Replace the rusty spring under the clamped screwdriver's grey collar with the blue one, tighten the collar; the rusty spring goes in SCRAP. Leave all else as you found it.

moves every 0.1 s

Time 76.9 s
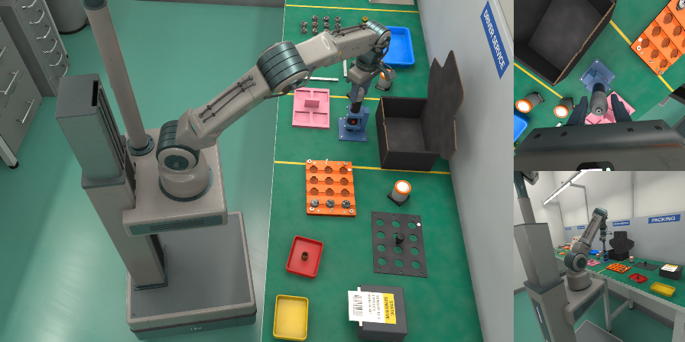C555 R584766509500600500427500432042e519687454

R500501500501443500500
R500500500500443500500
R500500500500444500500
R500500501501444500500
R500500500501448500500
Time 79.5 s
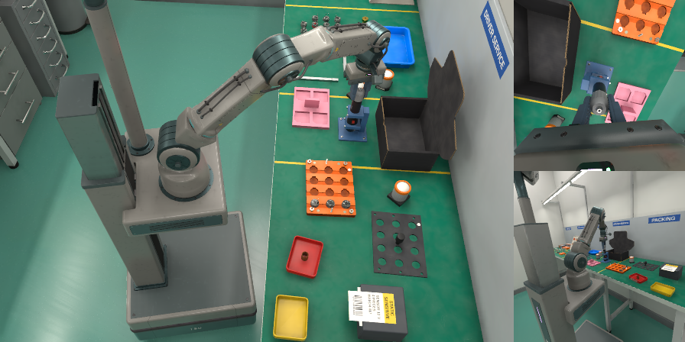C555 R584766510500600501401501484029e516684458

R499500498498557501500
R499500498499557501500
R499500498499556501500
R499500498499556501500
R498500498499557501500e496499510
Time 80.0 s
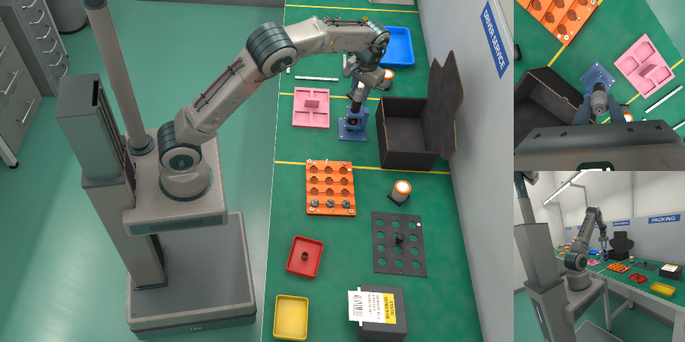C555 R584766510501600501435500576029e512682465

R498500499499557502500
R498500499499556502500
R498500499499556501500
R498500499499557501500
R498500499499557501500
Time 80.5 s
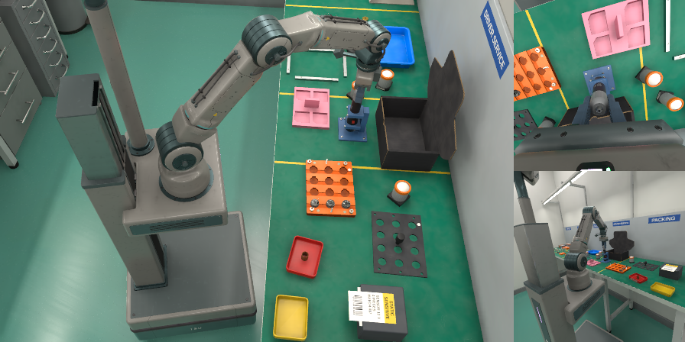C555 R584766509500600500522500597029e509682471

R498500499499557501500
R498500499499556500500
R498500500499556500500
R499500500499557501500
R499500500499557501500
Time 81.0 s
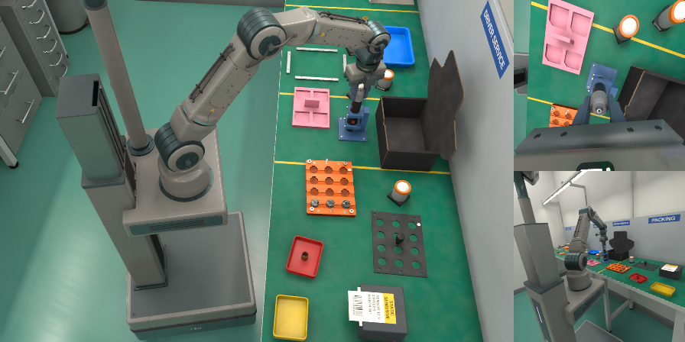C555 R584766509500600500598500521029e506681477

R499500500499556500500
R499500500499556501500
R499500500499557501500e497502510
R499500500499552500500
R500500500499542500500
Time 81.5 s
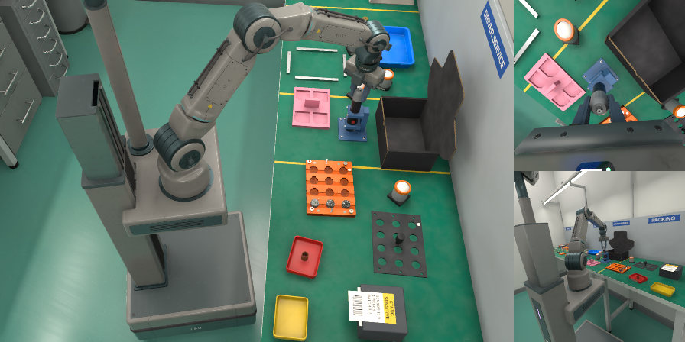C555 R584766509500600500570500429029e504682483

R500500500500528501500
R500500500500514500500
hold
hold
R500500500500499500513
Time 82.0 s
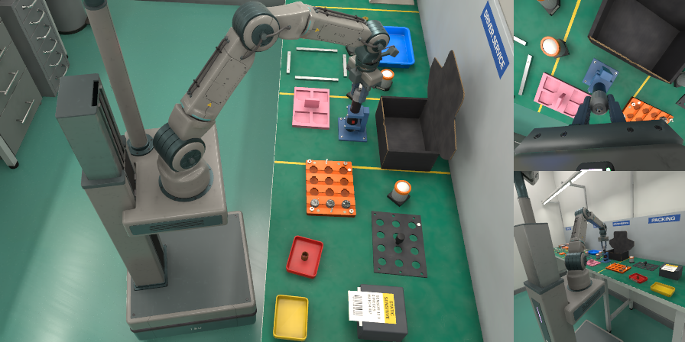C555 R583767509500600500549500413029e503682485

R500499500
hold
hold
R500500500500497500500
R500500500500478501500
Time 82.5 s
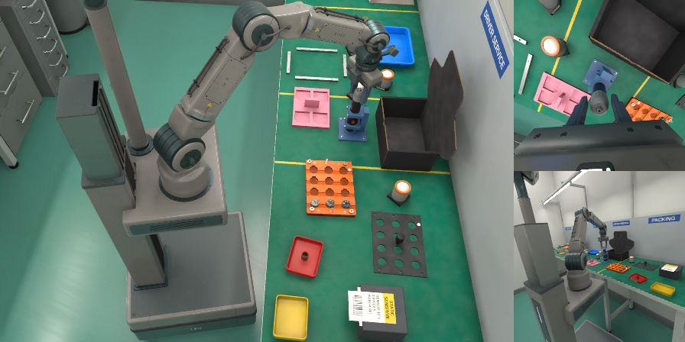C555 R583766509500600500551500414042e503682485

R500500499500456501500
R500500499500445500500
R500500500501444500500
R500500500501444500500
R500500500501443500500
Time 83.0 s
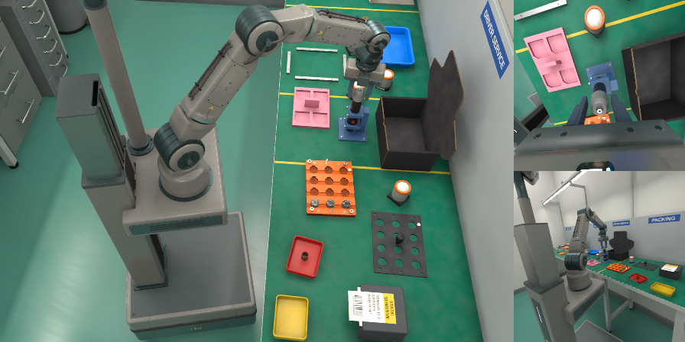C555 R584766509500600500599500488042e506681479

R500500500500443500500
R500500500500443500500
R500500500500444501500
R500500499501444501500
R500500500501443500500
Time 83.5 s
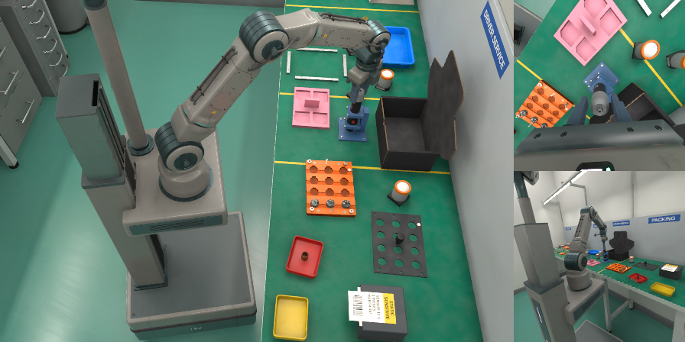C555 R584766509500600500569500572042e509681473

R500500500501443500500
R499500500500444500500
R500500500500444500500
R500500500500443500500
R500500499501443500500
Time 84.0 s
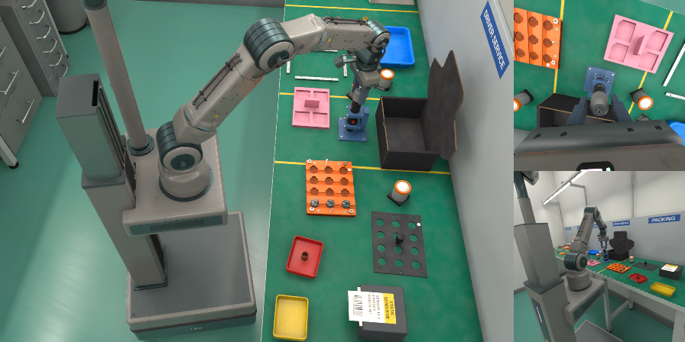C555 R584766509500600500464500593042e511682467

R500500500501443501500e509504485
R500500500500444500500
R500500500500444500500
R500500500501443500500
R500500500501443500500
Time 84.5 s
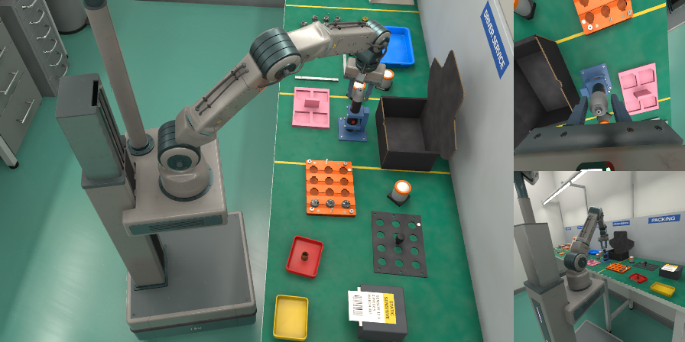C555 R584766509500600500401500517042e515684460

R500500500501444500500
R499500500500444500500
R500500500500444500500
R500500500501443500500
R500500500501443500500
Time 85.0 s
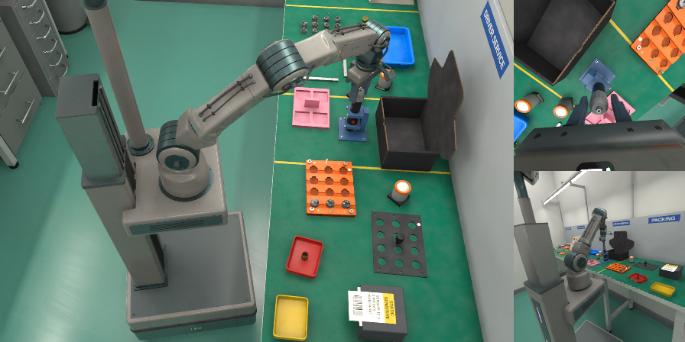C555 R584766509500600500435500424042e519687454

R500500499501443500500e510510485
R500500500501444500500
R501500500501444500500
R500500500500445500500
R500500500500453500500
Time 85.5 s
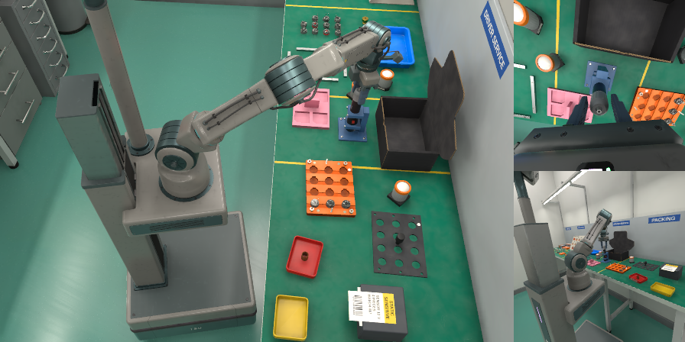C555 R584766509500600500530500405042e523692447

R500500500501463500500
R500500500501479500500
hold
hold
R500500500500500500460
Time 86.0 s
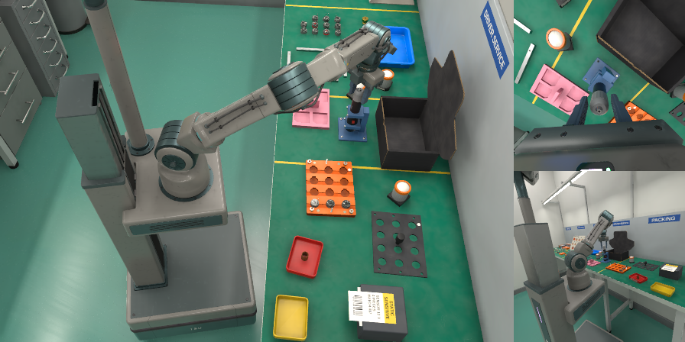C555 R584766509500600500561500421042e525694445

R500500500500500500460
R500500500500500500470
hold
R500500500500504500500
R500500500499523500500
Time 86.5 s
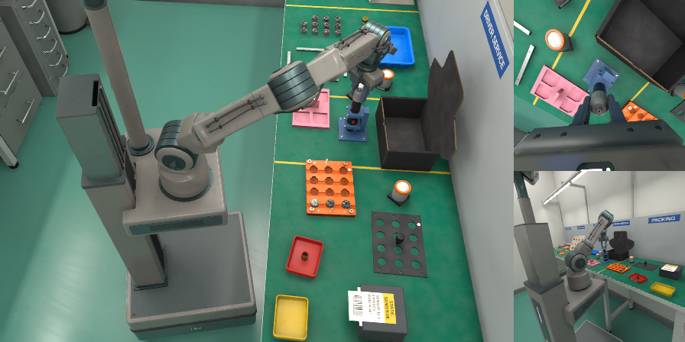C555 R584766509500600500557500418030e525693445

R500500500499544500500
R500500500499554500500
R500500500499556500500
R500500499499557500500e493492510
R500500499499557500500
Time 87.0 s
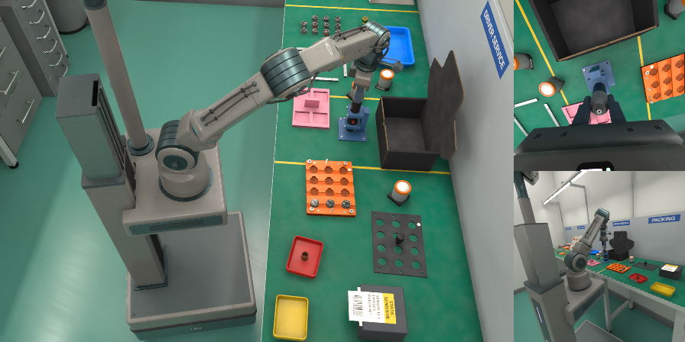C555 R584766509500600501463501407030e521689451

R500500499499557501500
R500500499499557501500
R500500499498556501500
R500500499498556501500
R499500499499557501500
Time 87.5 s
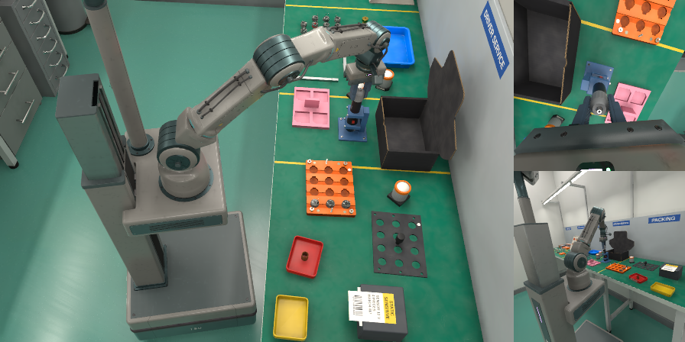C555 R584766510500600501401501484030e517685457

R499500499499557501500
R499500499498556501500
R499500499498556501500
R499500499499557501500
R499500499499557501500
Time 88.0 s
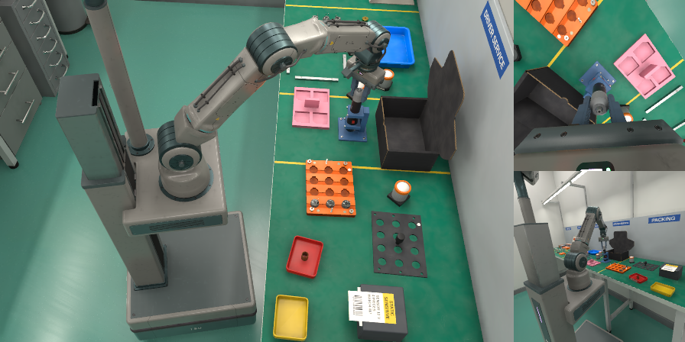C555 R584767510501600500428500569030e513682464

R499500499499557501500
R499500499499556501500e496499509
R498500499499556501500
R498500499499557501500
R498500499499557501500
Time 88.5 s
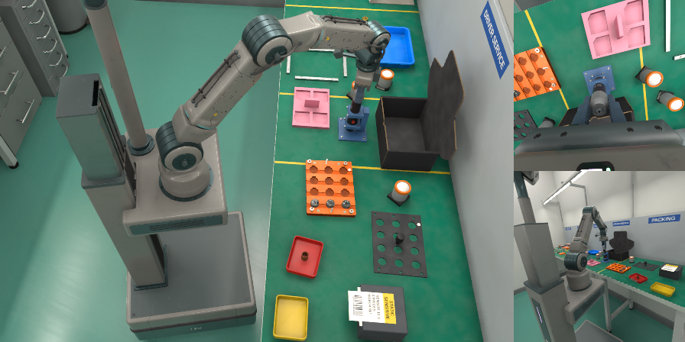C555 R584767509501600500523500597030e510681470

R498500499499556501500
R499500499499556501500
R499500499499557501500
R499500500499557501500
R499500500499556501500
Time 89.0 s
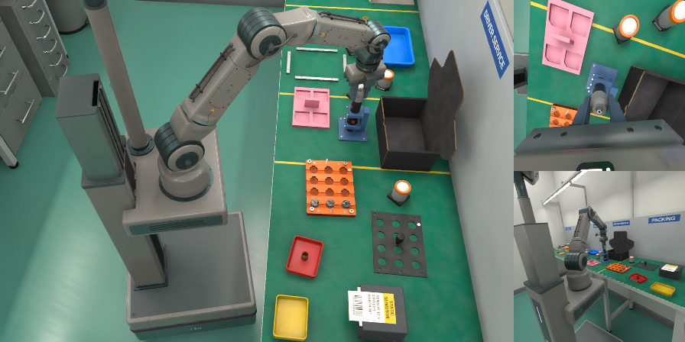C555 R584767509500600500598500521030e507681477

R499500500499556500500
R499500500499557500500
R499500500499557501500
R499500500499555501500
R499500500499547500500
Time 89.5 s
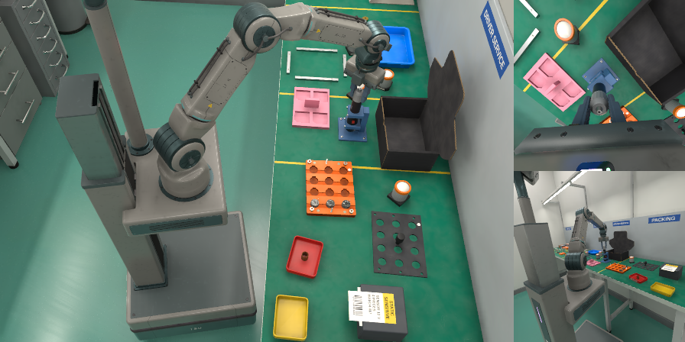C555 R584767509500600500570500428030e504682483

R499500500500536500500
R500500499500521500500
hold
hold
hold
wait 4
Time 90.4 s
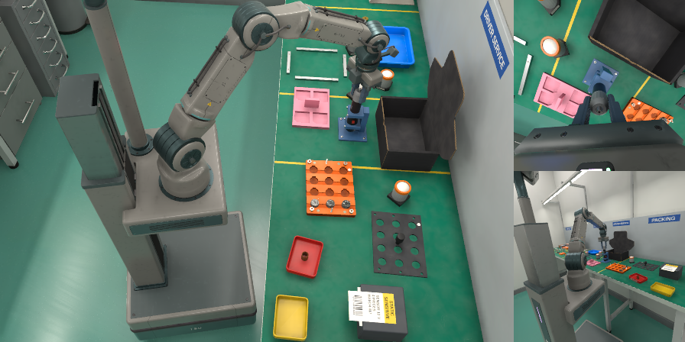C555 R584767509500600500549500413030e503682486

R500500499500500500512
R500499499
hold
hold
R500500500500488500500
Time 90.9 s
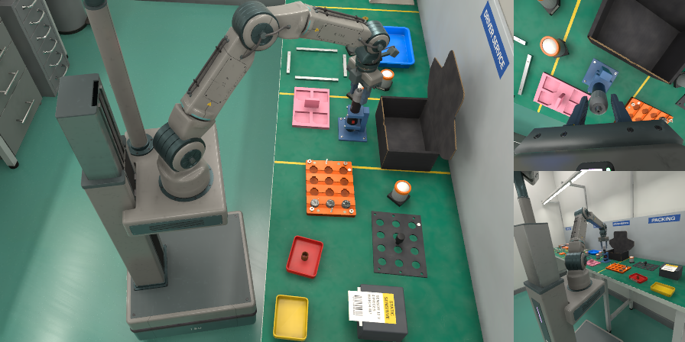C555 R584767509500600500549500413042e503682485

R500500500500466501500e505499489
R500500499500450501500
R500500499500444500500
R499500500501443500500
R499500501501443500500
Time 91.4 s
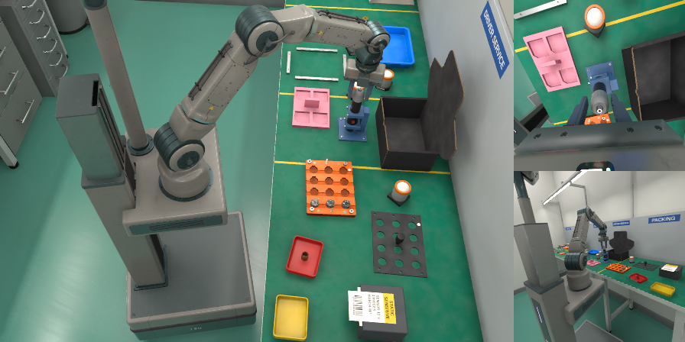C555 R583767509500600500599500488042e506681479

R500500500501443500500
R500500500500444500500
R500500500500444500500
R500500500500443501500
R500500500501443501500
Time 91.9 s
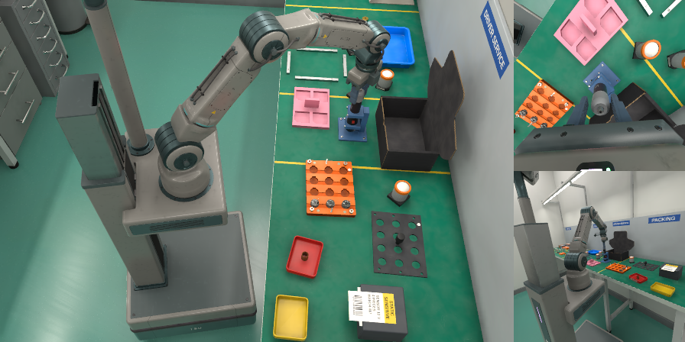C555 R584767509500600500561501579042e508681473

R501500500501444500500
R500500500501444500500
R500500500500443500500
R500500499500443500500
R500500500500444500500
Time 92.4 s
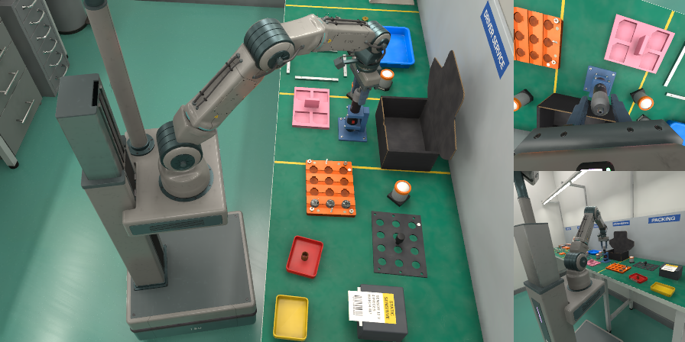C555 R584767509500600500464500593042e511682467

R500500500501444501500
R500500500501443501500
R500500499501443500500
R499500500500443500500e508504485
R500500500500444500500
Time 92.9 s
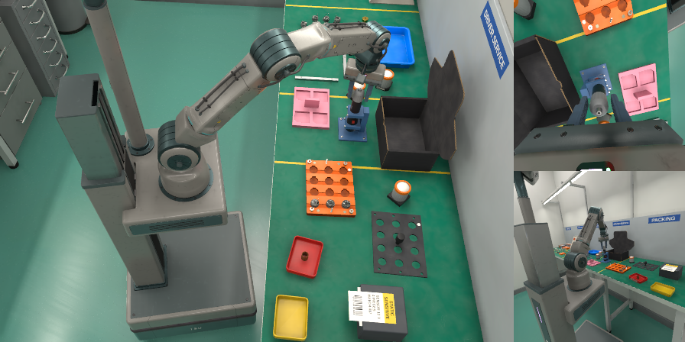C555 R583767509500600500404500527042e515684461

R501500500501444500500
R500500500501444500500
R500500500501443500500
R500500500501443500500
R500500500501443500500
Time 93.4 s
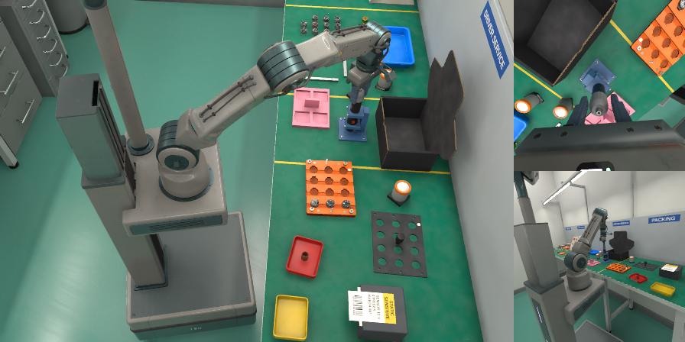C555 R584767509500600500435500424042e519687454

R499500500500444500500
R500500500501444500500
R500500500501444500500
R500500500501443500500
R500500500500448500500
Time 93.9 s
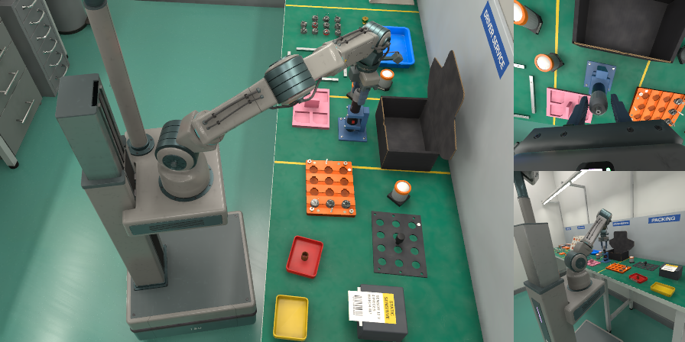C555 R584767509500600500531500405042e523691448

R500500500500457500500
R500500500501472500500e506508492
R500500500501487500500
hold
hold
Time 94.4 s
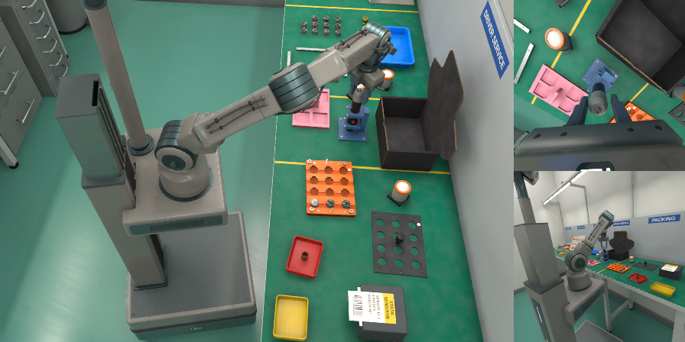C555 R584767509500600500561500421042e525694445

R499500500500500500460
R499500500500500500460
R500500500500500500462
hold
R500500499499512500500
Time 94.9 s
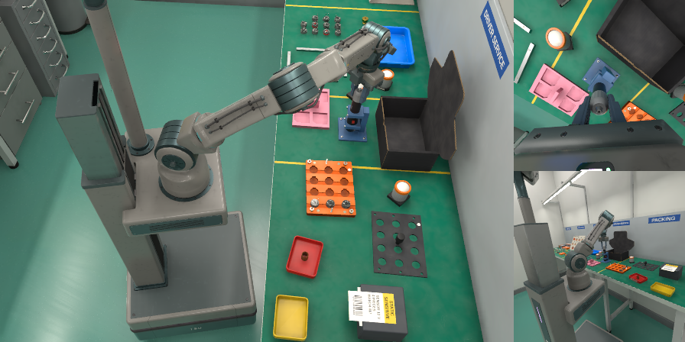C555 R584767509500600500560500420030e525694445

R500500499499533500500
R500500499499549500500
R501500499499555500500
R501500499499555500500
R501500499499555500500
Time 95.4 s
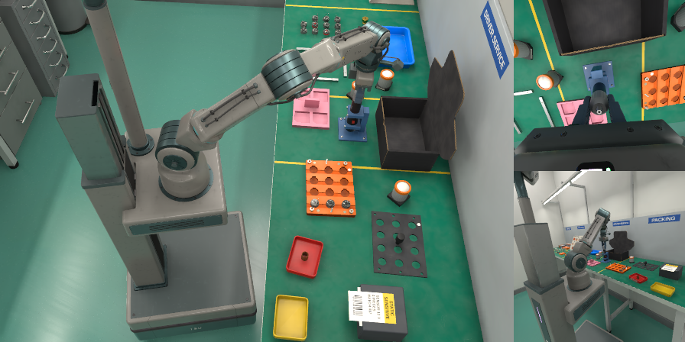C555 R584767509500600501476501403030e521689450

R501500498499555500500
R500500498499555501500
R500500498499555501500
R500500498498555501500
R500500498498555501500e495496511
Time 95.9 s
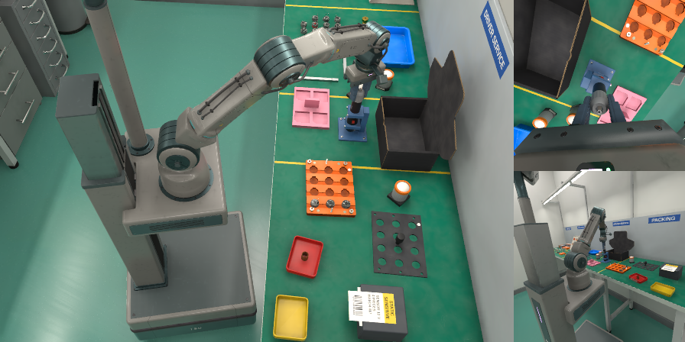C555 R584767510500600501406500467030e517685457

R500500497499555501500
R500500497499555501500
R499500497499555501500
R499500497499555501500
R499500497499555501500
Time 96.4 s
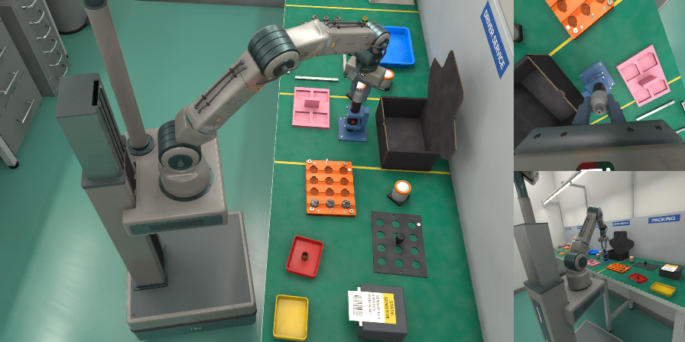C555 R584767510501600501415500553029e514683462

R499500497499555501500
R498500497499555502500
R498500497499555502500
R498500498499555501500
R498500498499555501500
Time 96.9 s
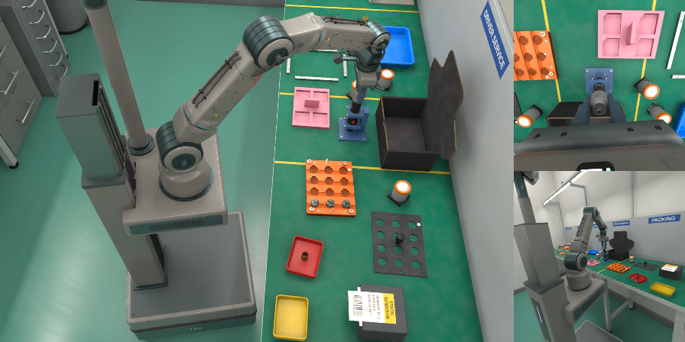C555 R584767509501600500498500600029e510681469

R498500498499555501500
R498500498499555501500
R498500498499555501500e497501509
R498500498499555501500
R498500499499555501500
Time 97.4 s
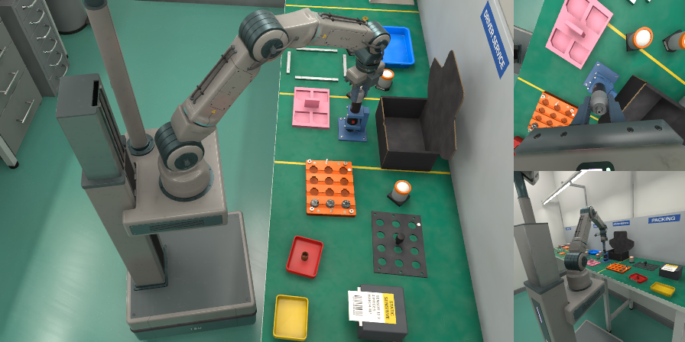C555 R584767509501600500588499547029e508681474

R499500499499555501500
R499500499499555501500
R499500499499551501500
R499500499499545501500
R499500499499538501500
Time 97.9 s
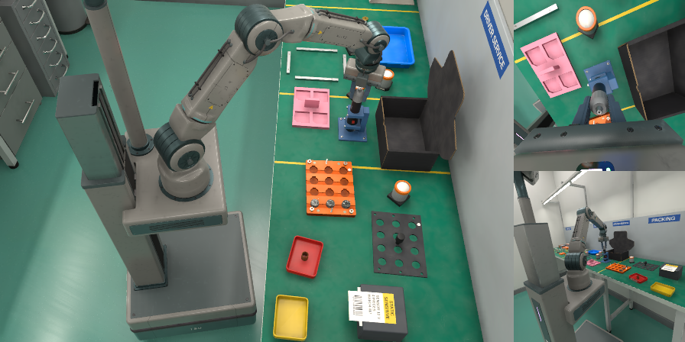C555 R584767509500600500592500460029e505682481

R500500499500533501500
R500500499500529501500
R500500499499525501500
R500500500500522500500
R501500501500518500500
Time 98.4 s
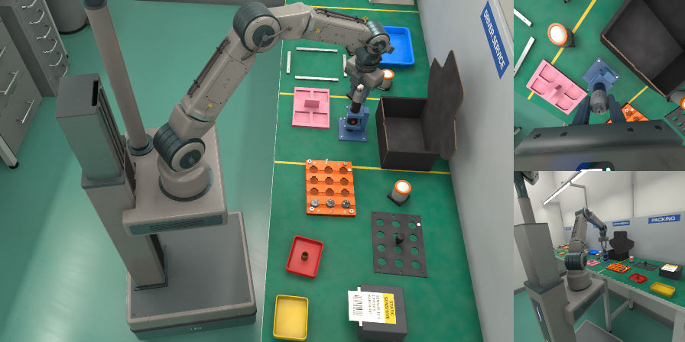C555 R583767509500600500565500424030e504682484

R501500500500513500500
hold
hold
hold
R501500499500501500523
hold
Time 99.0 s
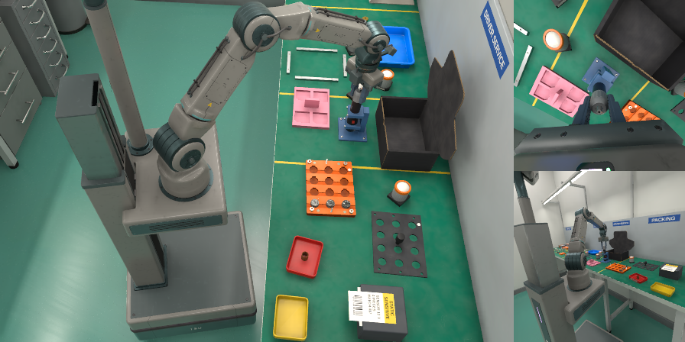C555 R583767509500600500559500419029e504682485

hold
hold
R499500501
hold
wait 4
R500500501
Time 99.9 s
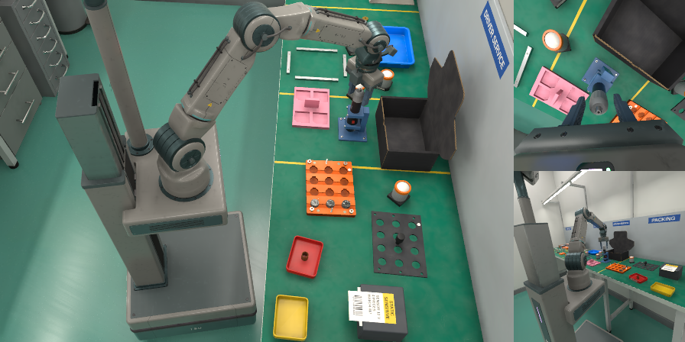C555 R583767509500600500558500418052e504682485

hold
hold
hold
R500488500
R500476500
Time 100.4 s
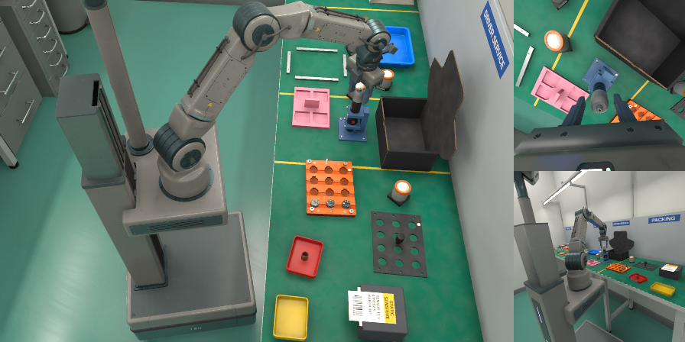C555 R584764510500600500558500418052e504682485

R499467500500499499500
R499465499501498499500
R496469498502496496500
R493474496503493493500
R489481495503490491500
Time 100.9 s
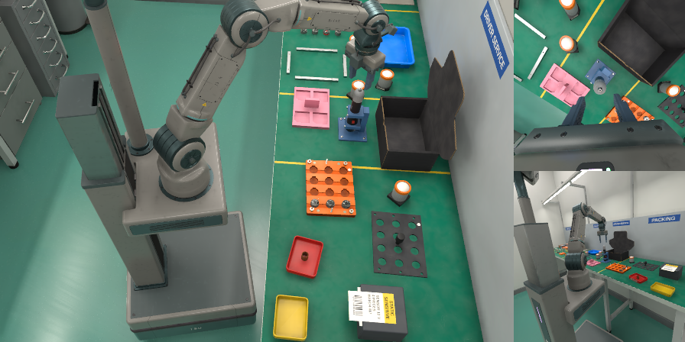C555 R582750509505600503563499422052e497676480

R488485494503489489500
R487488494503488488500
R487488494503488488500
R487489494503488488500
R488490494502488488500
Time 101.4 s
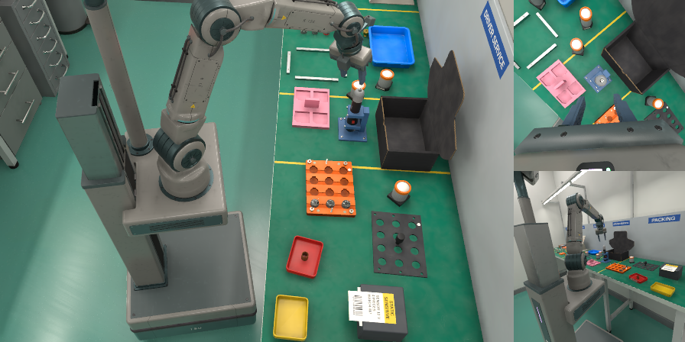C555 R575742505527596512578486439052e481665470

R488490495501490489500
R490492496501492491500
R493495497500494493500
R496496498500496496500
R498498499500498498500
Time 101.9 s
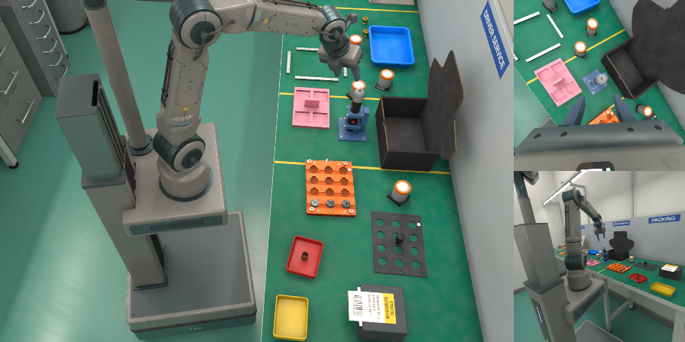C555 R571739504537591517582476448052e471661463

R499499499500499498500
R499499500500499499500
R500499500
R501500500
hold
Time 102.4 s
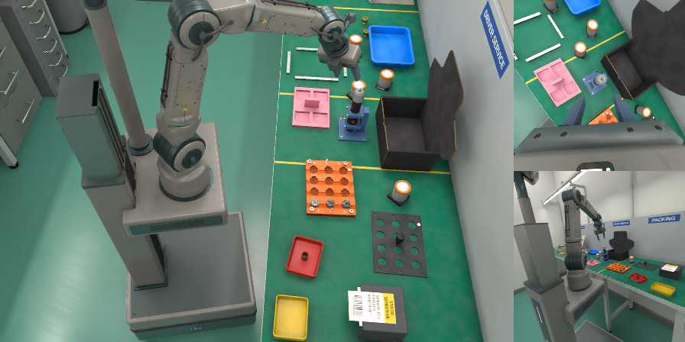C555 R570739504538591517582475449052e470661462

hold
hold
hold
hold
hold
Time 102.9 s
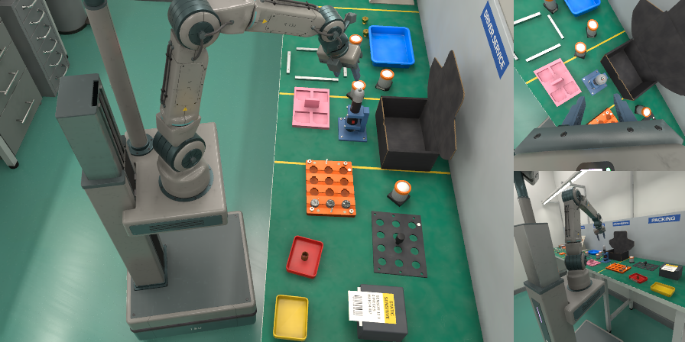C555 R570739504538591517582475449052e470661462

hold
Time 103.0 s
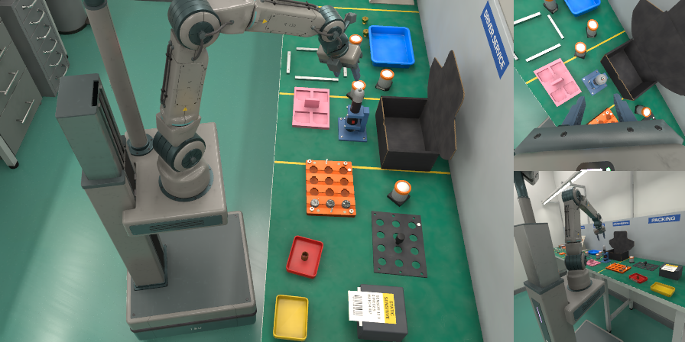C555 R570739504538591517582475449052e470661462

hold
hold
hold
hold
hold
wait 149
done
